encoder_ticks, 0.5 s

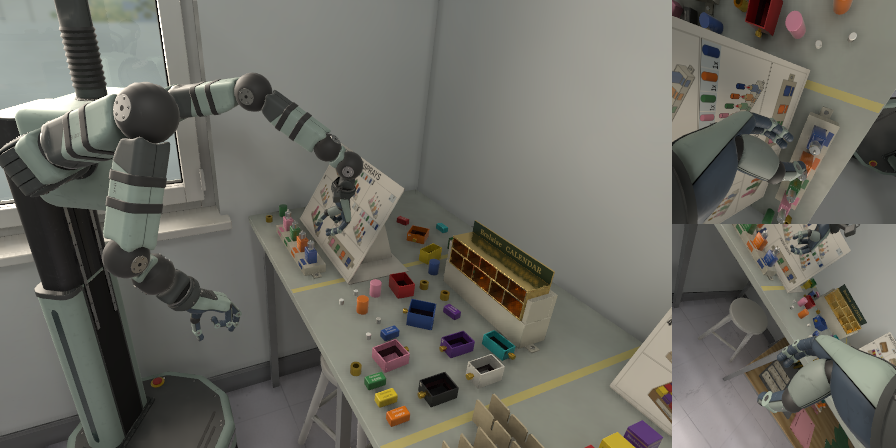R joints 119 10 -30 128 -58 18 -76, 384 -240 100, 0 -1 -100, 74 68 -1, 48, tips 13 9 105, 20 69 105, 6 70 105, -8 33 55. L joints 109 -8 -1 59 10 -62 12, 537 178 134, -74 -1 -67, -64 -29 71, 29, tips 13 -18 105, 20 -60 105, 5 -60 105, -9 -34 55. Torso joints 812. Base. Camera 710 -904 708, -11 88 -46, 99 14 2
3406,2156,1703,3502,1393,2250,1181,48,13,9,105,20,69,105,6,70,105,-8,33,55,3289,1957,2036,2723,2159,1343,2181,29,13,-18,105,20,-60,105,5,-60,105,-9,-34,55,812,0,0,2048

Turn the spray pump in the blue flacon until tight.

3406,2157,1703,3502,1393,2250,1181,48,13,9,105,20,68,105,6,70,105,-8,34,55,3264,1909,2071,2695,2387,1303,2498,29,13,-18,105,20,-60,105,6,-60,105,-9,-34,55,812,0,0,2048
